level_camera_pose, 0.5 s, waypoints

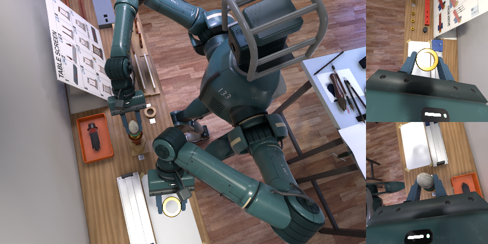R -88 768 279, 19 79 -58, -96 1 -29, 31. L 39 681 26, 8 79 -61, -99 -1 -13, 51. Base. Camera 986, 9 92 37, 99 -10 0
R478692320519579442404501471031 L510670257508579439401499487051 B500500500

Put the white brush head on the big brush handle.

R478695320519579442404501471000 L510670257508579439401499487041
